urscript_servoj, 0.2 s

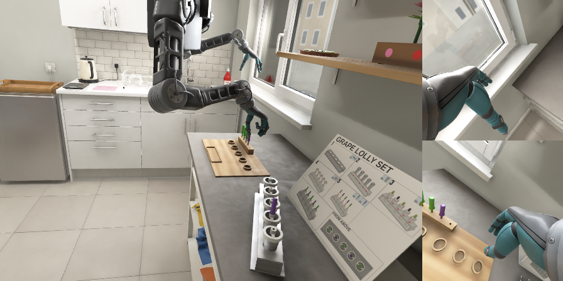R joints 4 33 -49 118 2 -65 39, 386 -79 168, 0 -1 -100, 94 34 -1, 36, tips 15 22 124, 24 72 126, 6 72 125, -10 40 66. L joints -45 39 55 133 64 -74 -3, 323 499 383, 0 0 -100, -100 0 0, 96, tips 15 12 123, 21 -106 124, 4 -106 125, -13 -107 122. Torso joints 635. Base. Camera 334 -1195 553, -12 92 -37, 98 16 8
servoj([0.0655, 0.5796, -0.8495, 2.0658, 0.0316, -1.1291, 0.6724]) # right
rq_move(161) # right
set_thumb([0.015, 0.022, 0.124]) # right
set_index([0.024, 0.072, 0.126]) # right
set_middle([0.006, 0.072, 0.125]) # right
set_ring([-0.010, 0.040, 0.066]) # right
servoj([-0.7772, 0.6786, 0.9644, 2.3191, 1.1227, -1.2880, -0.0444]) # left
rq_move(0) # left
set_thumb([0.015, 0.012, 0.123]) # left
set_index([0.021, -0.106, 0.124]) # left
set_middle([0.004, -0.106, 0.125]) # left
set_ring([-0.013, -0.107, 0.122]) # left
set_torso([0.635])
set_base([0.000, 0.000, 0.0000])

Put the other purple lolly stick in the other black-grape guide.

servoj([0.1364, 0.4816, -0.9409, 1.9982, 0.0600, -1.1154, 0.5631]) # right
rq_move(159) # right
set_thumb([0.015, 0.021, 0.124]) # right
set_index([0.024, 0.072, 0.125]) # right
set_ring([-0.010, 0.041, 0.065]) # right
servoj([-0.7768, 0.6783, 0.9642, 2.3186, 1.1238, -1.2875, -0.0449]) # left
